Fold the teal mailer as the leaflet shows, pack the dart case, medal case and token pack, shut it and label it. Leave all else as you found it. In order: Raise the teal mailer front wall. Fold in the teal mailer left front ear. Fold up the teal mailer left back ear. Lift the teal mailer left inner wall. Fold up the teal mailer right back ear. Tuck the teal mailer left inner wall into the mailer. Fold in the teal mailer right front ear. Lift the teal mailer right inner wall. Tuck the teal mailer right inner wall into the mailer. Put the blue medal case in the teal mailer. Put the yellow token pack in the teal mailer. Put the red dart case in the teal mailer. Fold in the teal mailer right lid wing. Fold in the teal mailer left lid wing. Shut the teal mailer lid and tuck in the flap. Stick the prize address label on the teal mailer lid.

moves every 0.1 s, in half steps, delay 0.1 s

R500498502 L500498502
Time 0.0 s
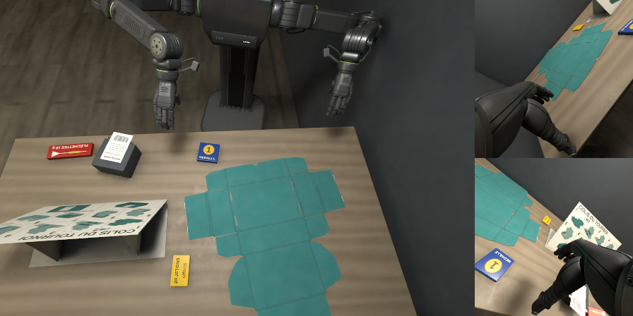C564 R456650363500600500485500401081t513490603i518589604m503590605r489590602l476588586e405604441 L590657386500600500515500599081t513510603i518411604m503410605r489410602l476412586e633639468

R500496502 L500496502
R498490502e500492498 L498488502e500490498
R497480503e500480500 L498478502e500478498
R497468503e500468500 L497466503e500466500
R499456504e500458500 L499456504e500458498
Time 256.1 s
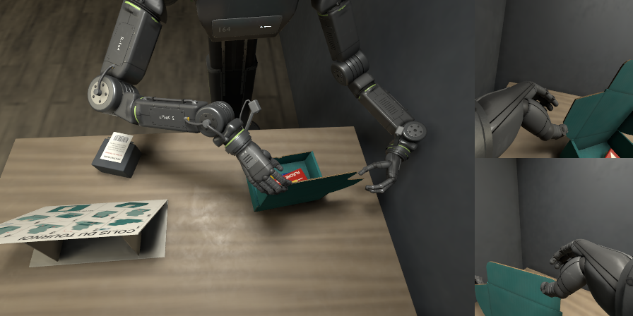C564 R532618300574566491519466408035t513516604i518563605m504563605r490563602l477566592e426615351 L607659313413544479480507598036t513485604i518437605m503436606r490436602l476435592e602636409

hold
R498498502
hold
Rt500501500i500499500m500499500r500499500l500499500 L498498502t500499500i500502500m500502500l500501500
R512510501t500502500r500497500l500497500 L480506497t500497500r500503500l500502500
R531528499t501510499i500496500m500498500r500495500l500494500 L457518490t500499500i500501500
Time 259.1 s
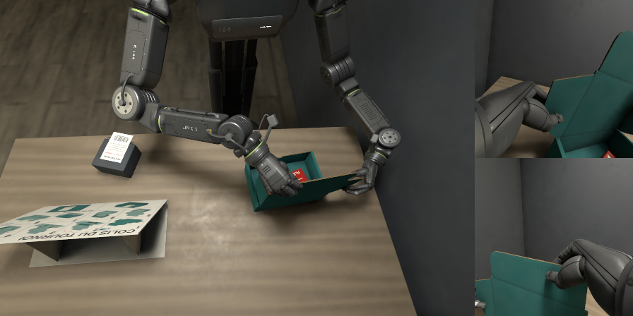C564 R544628298574566491519466408000t513535603i515546605m503543604r490540602l477542592e437622351 L593665310416544469469507595000t513467604i518457606m503458604r488459603l477460592e592643414

Rr500496498 L489498520500456502500
L489498520500456502500
L488498518500456502500
L486498517500456500500i497517491r503509495
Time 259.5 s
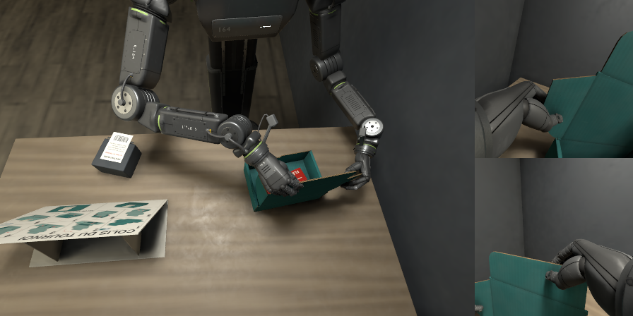C564 R543628298574566491519466408000t513535603i518546605m503542604r489540602l477542592e437622351 L592665313426544449446507584000t513467604i518458605m504457604r488458604l477460592e585647425

L484498515500456500500
L482498514500456500500e423516530
L483498512500456502500e413514521
L481498512500456502500m500506497r504511495e399510510
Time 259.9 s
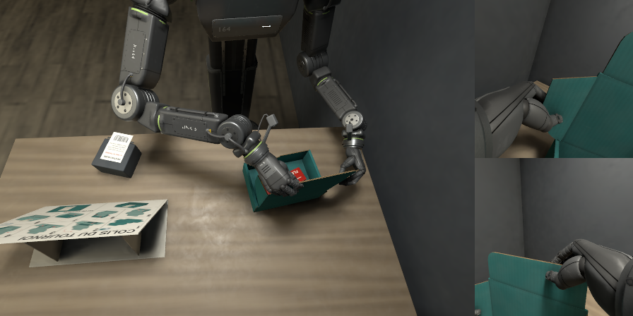C564 R543628298574566491519466408000t513535603i518546605m503543604r489540602l477542592e437622351 L591665315440545433428507569000t513467604i519458605m504457604r487458603l477460592e572650431

L481498512500456502500e384508498
Rt502525486m501492495r501497499 L481498512500456500500e373500489
L484500509500466500500r505511494
Lt503474488i497515493m500505498r504509495
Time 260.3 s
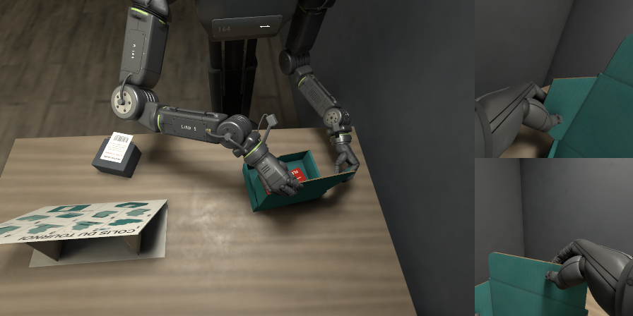C564 R543628298574566491519466408000t513535603i518546605m502542604r489540602l477542592e437622351 L589665316459544420413508549000t512467604i519458605m504457604r487459604l477460592e553651431

L496498499500496502500t501487495i499507497m500502499r502505498
L503498497500508502500t499500500i499500500m500500499r498500500e541504507
L505498495500516502500t500501500i500499500m500499500r499499500l500499500
Rt501525487m503492495 L505500497500520502500t500499500i500501500m500501500r500501500
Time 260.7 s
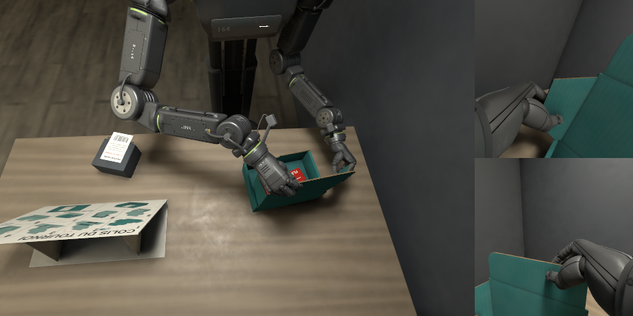C564 R543628298574566491519466408000t513535603i518546605m501542604r489540602l477542592e437622351 L588665316461544419412508547000t512469604i519457606m504456605r487457604l477460592e557651432

L505500497500520502500t500500499i500500499m501500500r500500499e591496515
L505500497500520500500i500500499m500500499l500498500
L507500495500524500500t501507500i500492499m500493499r499493499l500493500
L508500494500530500500i500489498m500493500r501489499l499488501
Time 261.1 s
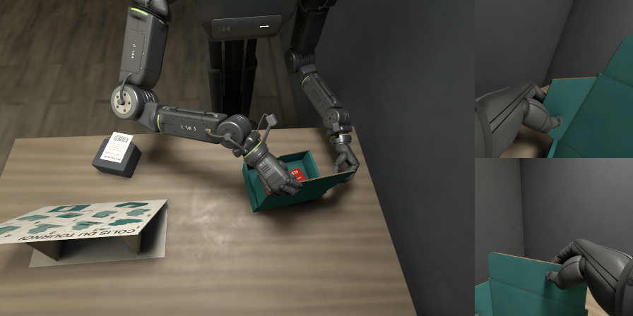C564 R543628298574566491519466408000t513534603i518545605m506543604r489540602l477542592e437622351 L589665315451544425418507557002t512470604i519456606m504456605r486457603l477459592e572650434

L510498494500534500500i499489497m500493500r502493498l499488500
L512496494500536500500t500502501i499495500m500497501r502494499l500495500e660440491
L522492501500534500500t500505500i499495501m500493501r502493500l501494499
L535486510500530500500t500503500i500498501m500495500r501496500l500495499e661400486
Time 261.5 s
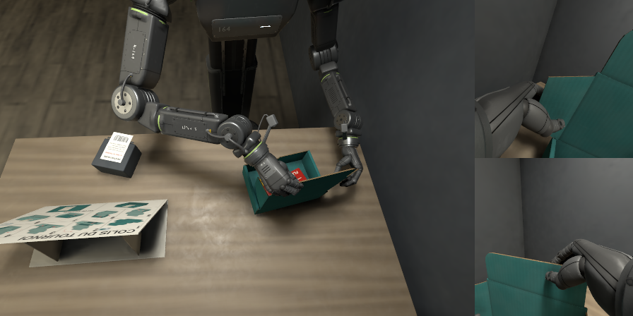C564 R543628298574566491519466408000t513534603i518545605m506543604r489540603l477542592e437622351 L590665314435543437433507574018t513477605i518445605m504447605r488445602l477447592e598641433

L550480522502524500500t500508500i500494500m500492500r501493500l501493500e623410493
L559472528502520500500t500502500i500497500m499497500r501498500l500496500e567444505
L558474517500522500500t500505500i500495500m500495500r501495500l500493500
Ri499484492r501496497 L550480497500528500500t500501500i500499500m500498500r500499500l499497500
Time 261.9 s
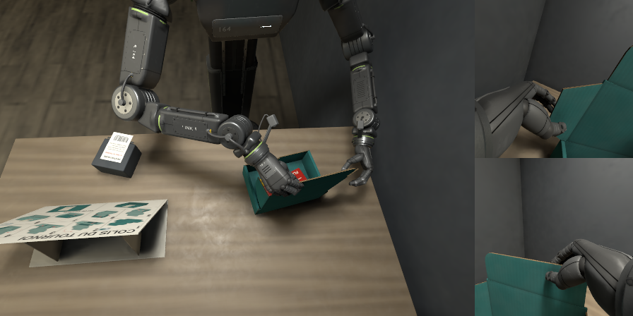C564 R544628298574566491519466408000t513534603i518545605m506543604r489540603l477542592e437622351 L600662318428544447444506582029t513482604i518440605m503440605r490440602l477440592e613630433

L543494467498536500500t500506500i500494500m500494500r500494500l500492500
L536510441498542500500t500501500i500499500m500499500r500499500l500498500
Rr502494497 L532520423498544500500t500505500i500494500m500494500r500494500l500494500
L527522418500544500500t500505500i500495500m500495500r500495500l500495500
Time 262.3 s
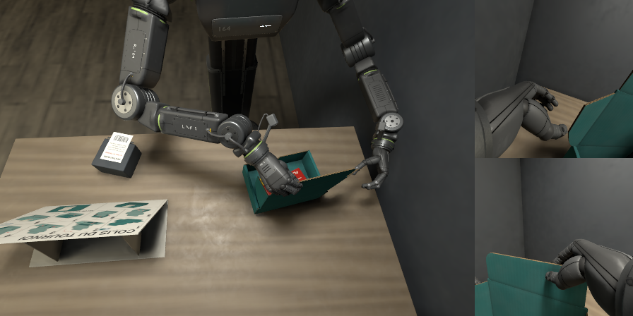C564 R544628298574566491519466408000t513534603i515545605m506543604r489540602l477542592e437622351 L607663310417544465464507593037t512485604i518436605m504436605r490436602l477434592e610632415

L517514436500534500500r500495500
L508504467500520498500
L500500492500508498500
hold
